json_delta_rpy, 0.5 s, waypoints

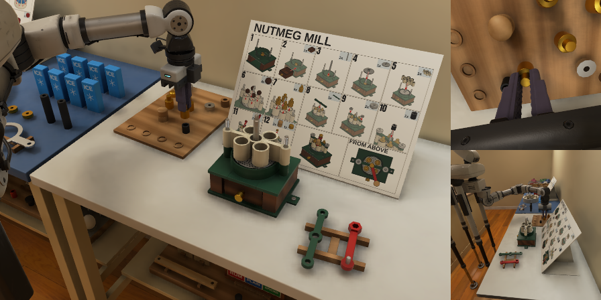R 765 -122 65, 0 0 -100, 99 -17 0, 12. Base. Camera -114 -543 645, 75 27 -60, 33 -95 -1

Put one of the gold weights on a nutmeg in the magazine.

{"arm": {"position": {"x": -39.6, "y": -65.2, "z": 72.0}, "grip": 0.00}, "base": {"forward": -0.1, "left": 0.0, "turn_left": 0.0}}
